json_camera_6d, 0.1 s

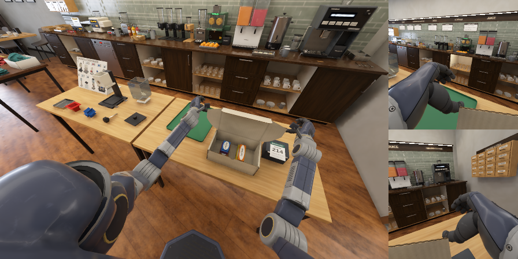R 512 -22 680, 0 -20 98, 84 -53 -11, 60, tips 15 10 125, 21 84 125, 4 84 125, -12 85 122, -27 86 109. L 69 -155 815, 60 -2 80, 37 90 -25, 60, tips 15 -9 125, 21 -85 126, 4 -84 125, -12 -85 122, -28 -87 109. Base. Camera 680, 0 -70 -71
{"right": {"position": [0.512, -0.022, 0.680], "rotation": [-0.541, -0.824, -0.167, 0.841, -0.529, -0.112], "gripper": 0.060, "thumb": [0.015, 0.010, 0.125], "index": [0.021, 0.084, 0.125], "middle": [0.004, 0.084, 0.125], "ring": [-0.012, 0.085, 0.122], "little": [-0.027, 0.086, 0.109]}, "left": {"position": [0.069, -0.155, 0.815], "rotation": [0.714, -0.444, -0.542, 0.367, 0.896, -0.251], "gripper": 0.060, "thumb": [0.015, -0.009, 0.125], "index": [0.021, -0.085, 0.126], "middle": [0.004, -0.084, 0.125], "ring": [-0.012, -0.085, 0.122], "little": [-0.028, -0.087, 0.109]}, "base": [0.000, 0.000, 0.000]}

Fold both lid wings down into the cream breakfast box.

{"right": {"position": [0.500, -0.020, 0.677], "rotation": [-0.534, -0.830, -0.161, 0.846, -0.520, -0.120], "gripper": 0.060, "thumb": [0.015, 0.009, 0.125], "index": [0.021, 0.085, 0.125], "middle": [0.004, 0.084, 0.125], "ring": [-0.012, 0.085, 0.122], "little": [-0.027, 0.086, 0.109]}, "left": {"position": [0.075, -0.147, 0.807], "rotation": [0.714, -0.449, -0.537, 0.375, 0.893, -0.249], "gripper": 0.060, "thumb": [0.014, -0.009, 0.125], "index": [0.021, -0.085, 0.126], "middle": [0.004, -0.085, 0.125], "ring": [-0.012, -0.086, 0.122], "little": [-0.027, -0.086, 0.109]}, "base": [0.000, 0.000, 0.000]}
